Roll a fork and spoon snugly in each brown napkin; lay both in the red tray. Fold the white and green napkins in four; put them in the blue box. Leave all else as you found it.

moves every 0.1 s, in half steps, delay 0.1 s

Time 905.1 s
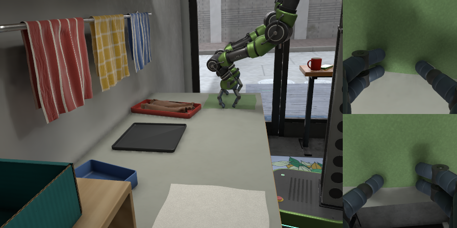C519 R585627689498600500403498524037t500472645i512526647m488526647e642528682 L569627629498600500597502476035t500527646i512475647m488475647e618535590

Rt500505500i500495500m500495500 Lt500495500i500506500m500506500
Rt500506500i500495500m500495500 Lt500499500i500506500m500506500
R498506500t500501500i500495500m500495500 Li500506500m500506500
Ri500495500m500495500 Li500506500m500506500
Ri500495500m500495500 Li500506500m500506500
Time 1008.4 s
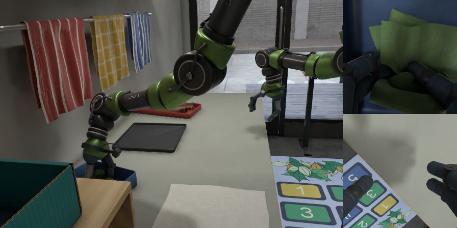C519 R589612547472593525432463563066t500458645i512541647m488541647e635547469 L438626451500600500453500412014t500518643i512487644m488487644e515538425

Lt500503502i500499501
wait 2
Lt500501501
Li500499501
L502496500t500502500i500496501m500497501
L504494501t500502500i500494501m500494501
L505490503t500509500i500486500m500485501
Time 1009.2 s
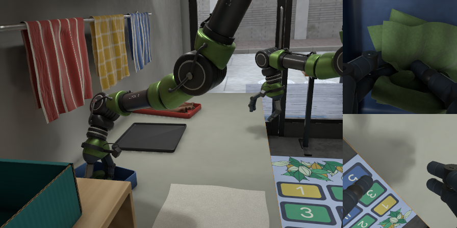C519 R589612547472593525432463563066t500458645i512541647m488541647e635547469 L438626451500600500453500412020t500522645i512485646m488485646e515538425

L505488505t500502500i500493500m500493500
L505486503t500509500i500488500m500488500
L504484501t500502500i500496500m500496500
L502480501t500508500i500491500m500492500
L502478500t500503500i500496500m500496500
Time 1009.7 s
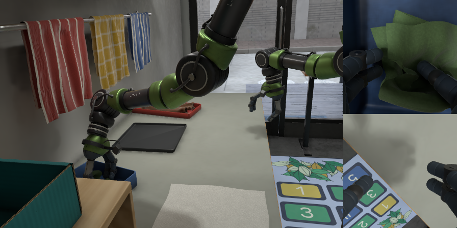C519 R589612547472593525432463563066t500458645i512541647m488541647e635547469 L438623452500600500453500412042t500530645i512471647m488471647e516539424

L502478500t500506500i500493500m500493500
L501478498i500497500m500496500
L505470486502500500500t500508500i500492500m500492500
L510460473504500499500t500504500i500496500m500497500
L514454462505500497500t500509500i500491500m500491500
